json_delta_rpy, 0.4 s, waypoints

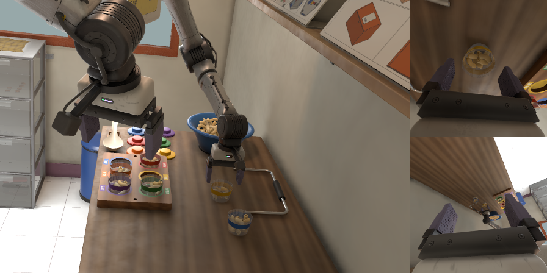R 255 -506 472, 2 31 -95, -100 7 0, 94. L 321 204 75, -1 0 -100, -93 -36 1, 86. Base. Camera 503 -1142 775, -17 91 -39, 96 24 13

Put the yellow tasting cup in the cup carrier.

{"right": {"position": {"x": -0.1, "y": -0.1, "z": 0.2}}, "left": {"position": {"x": -1.5, "y": -0.2, "z": -8.1}, "rotation": {"roll": 0.1, "pitch": -0.2, "yaw": 0.1}}}
